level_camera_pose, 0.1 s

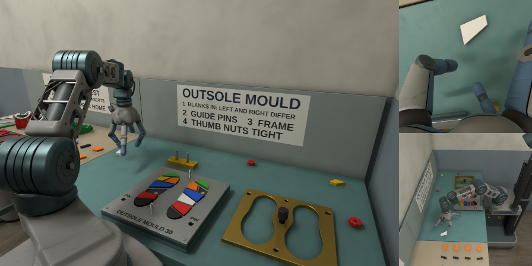R -289 380 916, 1 100 -1, 99 -1 13, 46, tips 0 -33 157, 124 0 138, 0 32 157, -124 0 138. Base. Camera 450, 0 34 94, 100 0 0
R428595479501600499599499513046t500500500i500500500m500500500r500500500 B500500500

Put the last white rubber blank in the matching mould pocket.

R419597487500600500598500481046
